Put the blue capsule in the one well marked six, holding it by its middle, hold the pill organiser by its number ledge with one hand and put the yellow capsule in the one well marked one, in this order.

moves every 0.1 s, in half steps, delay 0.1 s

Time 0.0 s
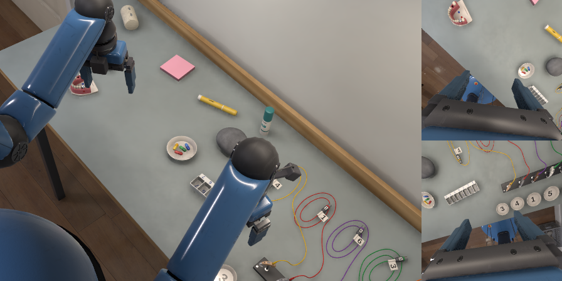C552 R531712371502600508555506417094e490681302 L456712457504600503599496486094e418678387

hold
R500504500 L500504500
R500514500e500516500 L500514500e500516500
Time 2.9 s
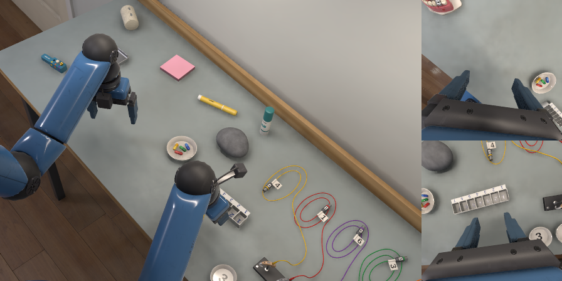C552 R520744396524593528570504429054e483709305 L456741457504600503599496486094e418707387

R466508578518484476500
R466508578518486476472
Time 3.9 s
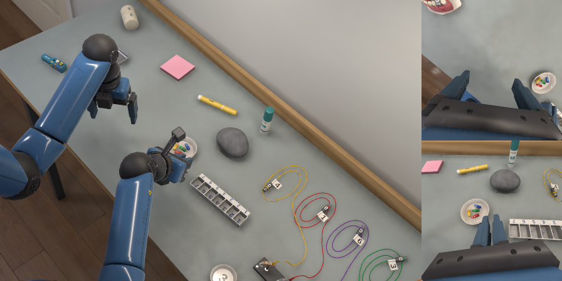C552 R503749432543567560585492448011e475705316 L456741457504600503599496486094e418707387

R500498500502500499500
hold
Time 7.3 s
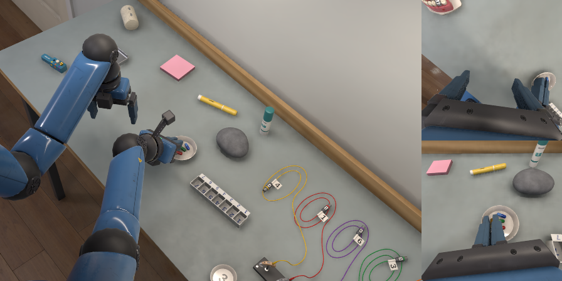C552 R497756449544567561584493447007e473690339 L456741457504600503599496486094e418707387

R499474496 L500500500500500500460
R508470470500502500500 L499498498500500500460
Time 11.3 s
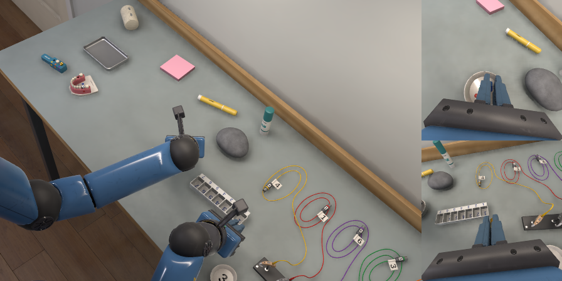C552 R534745384547571552574500433007e476715280 L503756452502572569600495502012e431708372

L497500497498478501500
hold
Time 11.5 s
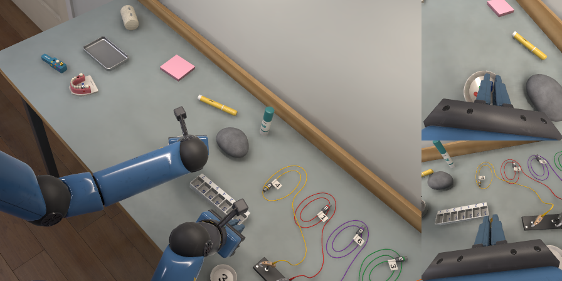C552 R534745384547571552574500433007e476715280 L503756452494572569599495514012e435706374

hold
hold
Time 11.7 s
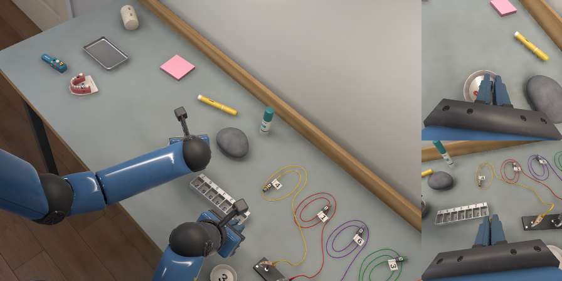C552 R534745384547571552574500433007e476715280 L503756452493572569599496515012e437705374

L499498498500500500497
hold
hold
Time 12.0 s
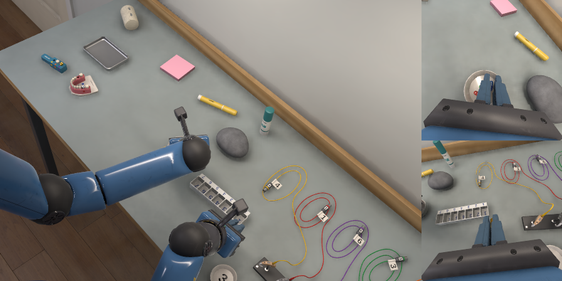C552 R534745384547571552574500433007e476715280 L503756452493572569599496515012e437705374

hold
hold
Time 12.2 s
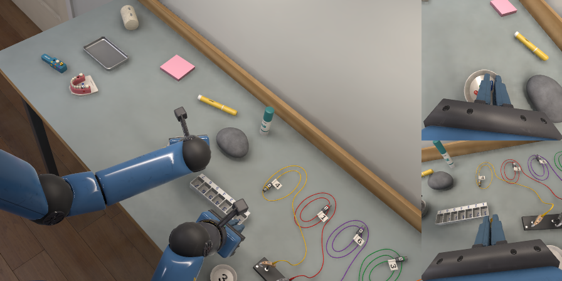C552 R534745384547571552574500433007e476715280 L503756451492572569599496515012e437705374

L500500500500500500497
hold
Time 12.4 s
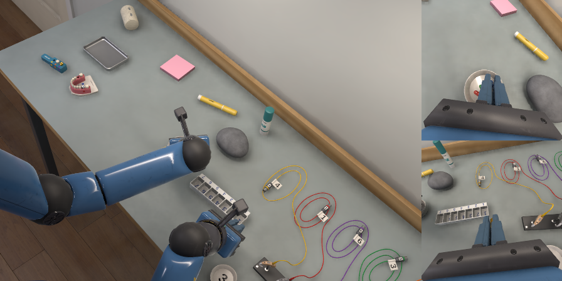C552 R534745384547571552574500433007e476715280 L503756451493572569599496515008e437705374

hold
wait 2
L498488501
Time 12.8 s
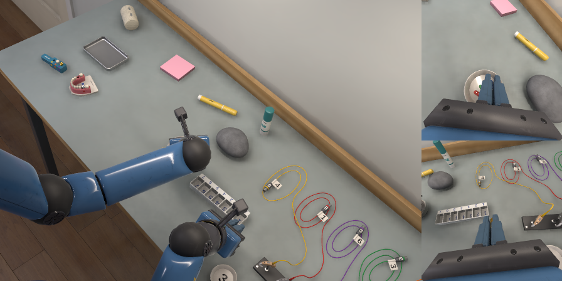C552 R534745384547571552574500433007e476715280 L503756451492572569599496515008e437705374

L499476498500502500500
L505470488502514499500
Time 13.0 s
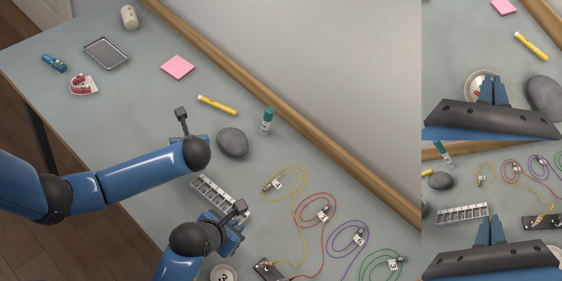C552 R534745384547571552574500433007e476715280 L503755452493572569599496515008e437705374

L511472474503528501500
L517478453501540502500
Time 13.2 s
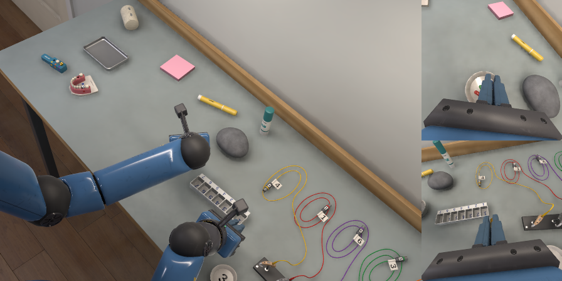C552 R534745384547571552574500433007e476715280 L503752451496572569599495511008e435706373

L526486435501552502500
L530494430503558503500
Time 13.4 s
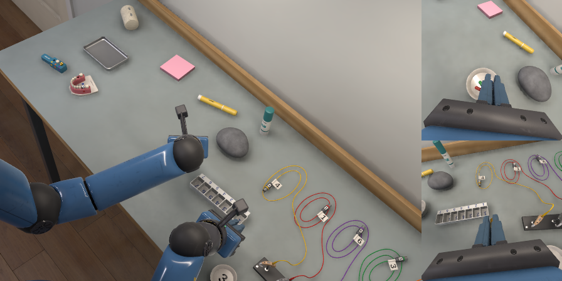C552 R534745384547571552574500433007e476715280 L505749446506572569600496496008e430709369

L530500430503558503500
L528502430501558502500
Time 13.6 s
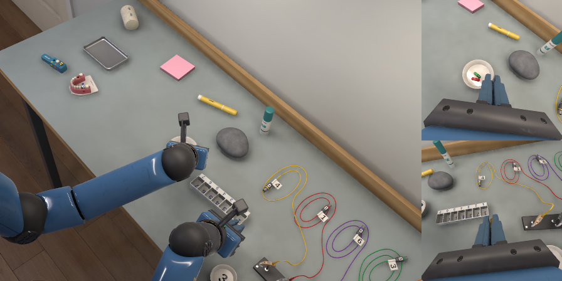C552 R534745384547571552574500433007e476715280 L508749438520571567597498474008e424711366

L527502433501556502500
L523500445503544501500
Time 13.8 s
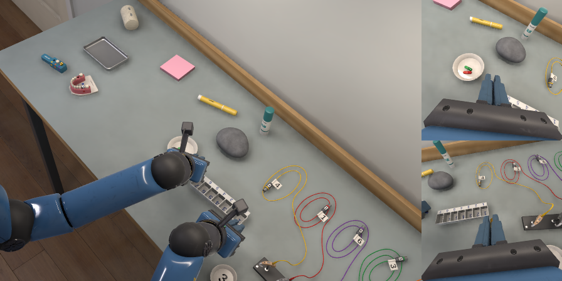C552 R534745384547571552574500433007e476715280 L512749430533571562589499453008e419713363

L517500461503532501500
L510500480500518500500
